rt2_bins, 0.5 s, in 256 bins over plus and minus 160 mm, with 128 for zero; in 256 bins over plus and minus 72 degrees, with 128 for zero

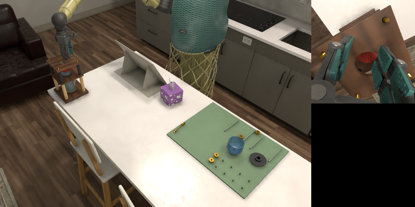R 850 -503 308, 0 1 -100, 90 44 0, 44. Base. Camera 1846 747 1250, -64 -38 -67, -51 86 1

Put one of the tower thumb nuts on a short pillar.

0 129 129 128 128 128 128 155 128 128 139
